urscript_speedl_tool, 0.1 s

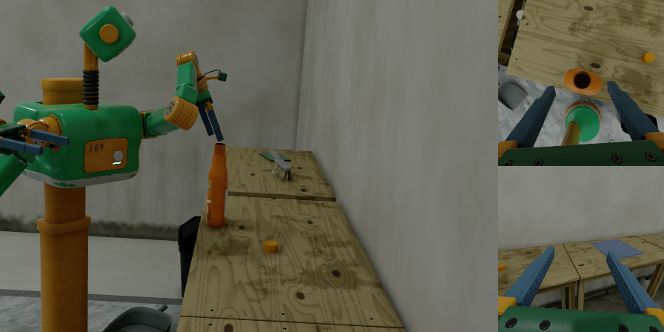R -411 286 1326, 94 7 -34, -35 6 -94, 80. L -81 330 1831, 38 92 14, 36 -1 -93, 80. Camera 1446, 1 22 97, 100 -6 0

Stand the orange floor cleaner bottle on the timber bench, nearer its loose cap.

speedl(in_tool([0.000, -0.001, 0.003, 0.00, 0.00, 0.00]), a=5) # right
rq_move(0) # right
speedl(in_tool([0.008, 0.000, 0.101, 0.00, 0.00, 0.00]), a=5) # left
rq_move(0) # left
